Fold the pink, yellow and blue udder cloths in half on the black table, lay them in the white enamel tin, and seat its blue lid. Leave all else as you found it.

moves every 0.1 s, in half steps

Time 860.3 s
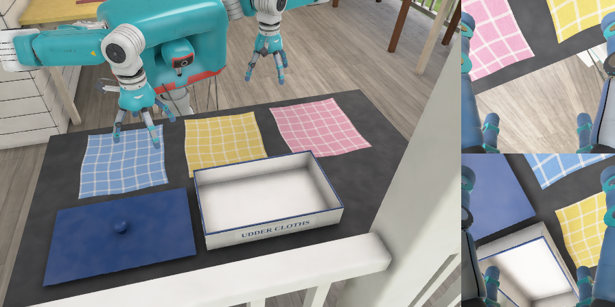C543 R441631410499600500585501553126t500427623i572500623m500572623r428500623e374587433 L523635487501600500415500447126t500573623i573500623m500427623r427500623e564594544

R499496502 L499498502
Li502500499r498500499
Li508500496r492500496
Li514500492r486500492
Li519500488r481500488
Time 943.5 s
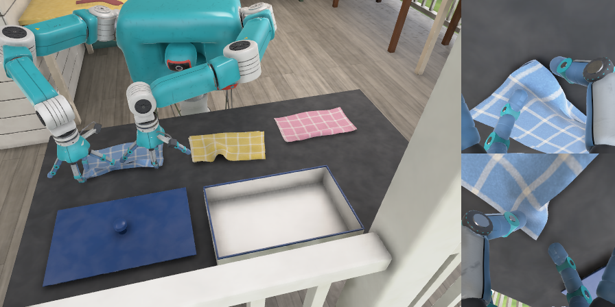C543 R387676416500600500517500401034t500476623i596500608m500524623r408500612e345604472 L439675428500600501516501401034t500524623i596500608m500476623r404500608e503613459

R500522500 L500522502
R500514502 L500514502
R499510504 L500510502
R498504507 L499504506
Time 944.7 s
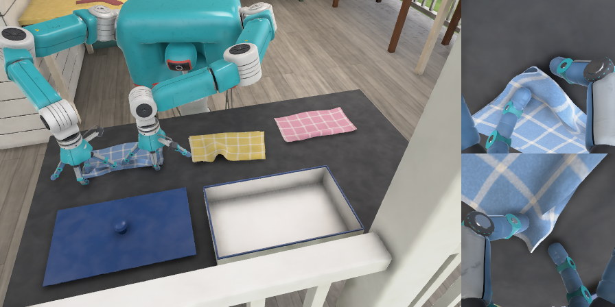C543 R387680418500600500517500401031t500479622i596500608m500524623r408500612e343605473 L438679431500600500516500401028t500523623i596500608m500481622r404500608e503614459

Rt500502502m500496501 L499500504t500495500m500501502
R499500504t500502501 Lm500501502
Rt500503501m500495500 Lt500496500m500502501
Rt500504501m500494500 L500500500t500496500m500503501
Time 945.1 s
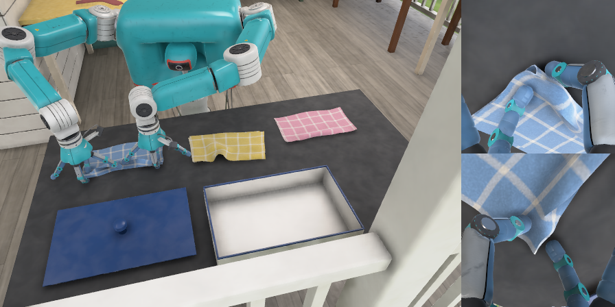C543 R386680419500600500517500401023t500483623i596500608m500519623r408500612e343605473 L438678431500600501516501401020t500517623i596500608m500484622r404500608e503614459

Rt500504500m500494499 Lt500496500m500503501
Rt500499500m500494500 Lt500496501m500504501
Rm500494500 Lt500496500m500505500
Rm500495500 Lt500495500m500499500
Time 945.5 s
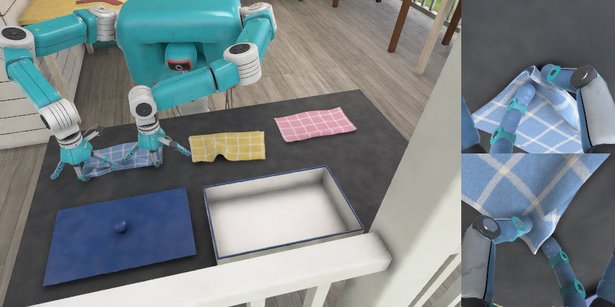C543 R386680419500600500517500401016t500483623i596500608m500512624r408500612e343605473 L438678431500600501516501401012t500512623i596500608m500487623r404500608e503614459

Rt500499500m500494500 Lt500494500m500499500
Rm500494499 Lt500495500
Rm500494499 Lt500494499
Rm500494499 Lt500494499
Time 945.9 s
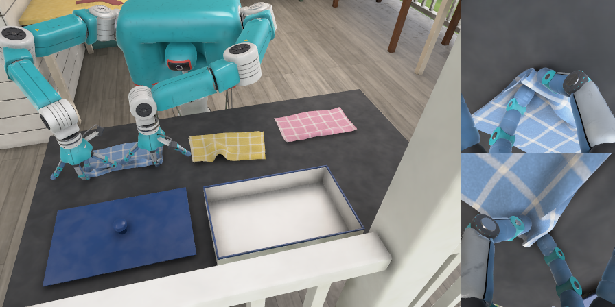C543 R386680418500600500517500401011t500482623i596500608m500507623r408500612e343605473 L438678431500600501516501401008t500507624i596500608m500485623r404500608e503614459

Rm500494501 Lt500494499
Rm500493501 Lt500494499
Rm500492500 Lt500497498m500502499
Rt500505498i499500501m500491494r497500497 Lt500492495i498500502m500510496r502500502
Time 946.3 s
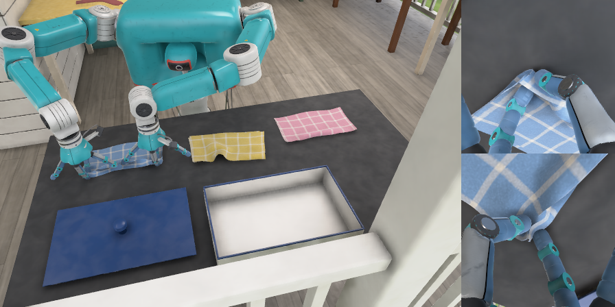C543 R387679418501600499517499401006t500482623i596500608m500502626r408500612e343605473 L438678431500600500516500401006t500505624i596500608m500485623r404500608e503614459

Rt500511495i496500504m500484488r499500499 Lt500487492i495500504m500517491r505500504
Rt500514493i495500504m500480484r502500502 Lt500485491m500520489r505500504
Ri495500504m500482486r504500503 Li495500504r505500504
Ri495500504m500482487r504500503 Li495500504r505500504
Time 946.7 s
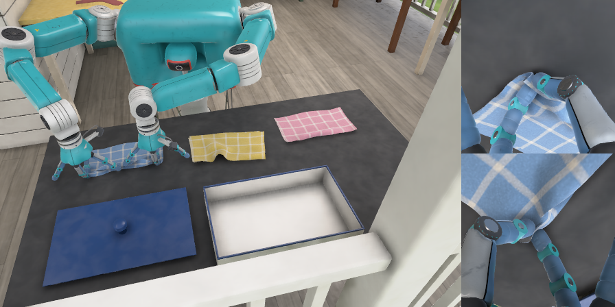C543 R387680418501600500517499401000t500487621i591500613m500499623r411500615e343605473 L438678431500600500516500401000t500502622i591500613m500489621r409500613e503614459

Rt500510495i495500504r504500503 Li495500504r505500504
Ri494500504r504500503 Li494500504r506500504
Ri494500504r502500502 Li494500504r506500504
Ri494500504 Li494500504r506500504
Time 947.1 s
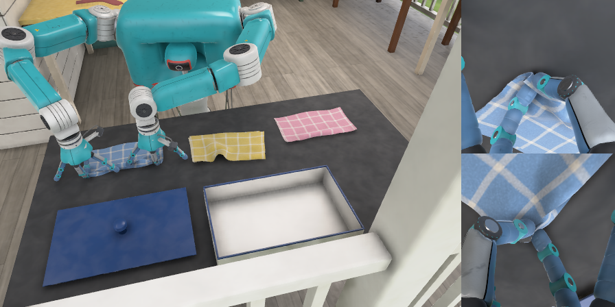C543 R387680418501600499517499401000t500487621i585500617m500499623r415500618e343605473 L438678431500600500516500401000t500502622i584500618m500489621r415500617e503614459

Ri494500503 Li494500503r506500503
Ri496500502 Lr505500503
Ri497500501 Li497500501r504500502
Ri496500502r499500499 Li496500502r505500502
R497490505 L499490504r503500502
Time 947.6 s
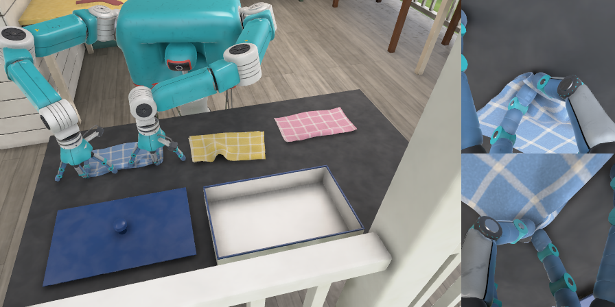C543 R387680418501600500517500401000t500487621i578500621m500499623r418500619e343605473 L438678431500600500516500401000t500502622i577500621m500489621r422500621e503614459

R498478507i497500502 L499476506r504500501
R498462507i498500501 L499460506
R500452508 L499452506
R499464506 L499464506
